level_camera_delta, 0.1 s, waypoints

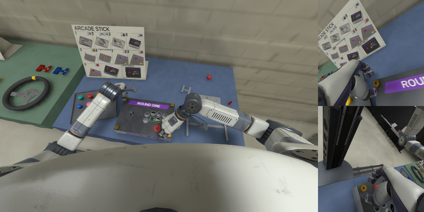R 58 612 168, 0 100 0, -85 0 -53, 33, tips 15 23 124, 23 71 126, 6 71 125, -10 40 66, -22 39 60. L -216 622 405, 0 100 0, 13 0 -99, 34, tips 15 -23 125, 23 -72 126, 7 -72 126, -10 -41 66, -21 -39 60. Base. Head -3 62. Camera 728, 0 88 47, 100 0 0

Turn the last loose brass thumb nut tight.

R499510496499495500499t500500500i500500500m500500500r500500500l500500500 L500500499500500500499t500500500r500500500l500500500 B500500500 E499500
